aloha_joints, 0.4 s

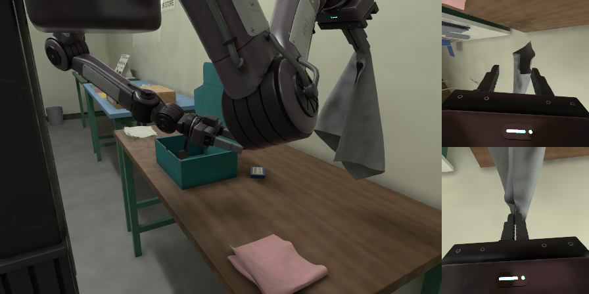R joints 19 17 -31 121 23 -89 12, 568 -123 438, 73 1 -69, 0 100 1, 3. L joints -18 44 -45 108 8 8 18, 373 49 195, 68 -68 -27, 71 70 3, 59. Torso joints 945. Base. Camera -32 -578 446, 46 83 -33, 88 -48 0
[-0.306, 0.766, -0.779, 1.877, 0.142, 0.144, 0.306, 0.54, 0.340, 0.292, -0.538, 2.104, 0.410, -1.545, 0.205, 0.03, 0.945, 0.000, 0.000, 0.000]

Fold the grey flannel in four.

[-0.316, 0.705, -0.792, 1.873, 0.182, 0.105, 0.278, 0.50, 0.379, 0.314, -0.587, 2.093, 0.520, -1.579, 0.403, 0.05, 0.945, 0.000, 0.000, 0.000]
